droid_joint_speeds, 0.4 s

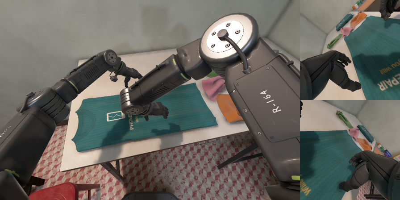R joints 104 -6 -132 96 89 -81 162, 451 -20 889, 0 0 -100, 45 -90 0, 62, tips 13 2 104, 17 76 105, 3 76 105, -11 77 102, -23 75 92. L joints 66 20 -66 52 91 -62 -52, 636 85 889, 0 0 -100, -31 95 0, 61, tips 13 -3 104, 18 -76 105, 3 -77 105, -11 -77 103, -23 -78 91. Torso joints 748. Base. Head 0 52. Camera 130 1 1411, 62 0 -79, 0 -100 0

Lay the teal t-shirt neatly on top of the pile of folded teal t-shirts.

[-0.14, -0.29, -0.13, -0.27, 0.37, 0.05, 0.35, 0.23, 0.000, 0.000, 0.000, 0.000, 0.000, 0.000, 0.000, 0.000, 0.000, 0.000, 0.000, 0.000, 0.000, 0.000, 0.000, 0.00, -0.36, 0.03, -0.58, 0.09, -0.02, -0.47, 0.23, 0.000, 0.000, 0.000, 0.000, 0.000, 0.000, 0.000, 0.000, 0.000, 0.000, 0.000, 0.000, 0.000, 0.000, 0.000, -0.001, 0.000, 0.000, 0.000, 0.00, 0.00]
